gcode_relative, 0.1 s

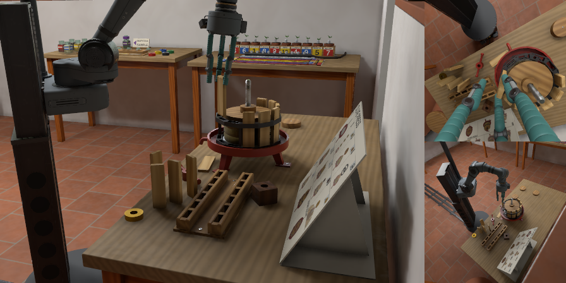R 470 -269 295, -14 -1 -99, 37 93 -7, 42. Base. Camera 12 -1556 556, 30 90 -32, 95 -33 -2

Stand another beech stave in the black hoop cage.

G91 G1 X0.2 Y-0.5 Z-2.6 A-0.2 B-0.2 C-0.1 S31.4
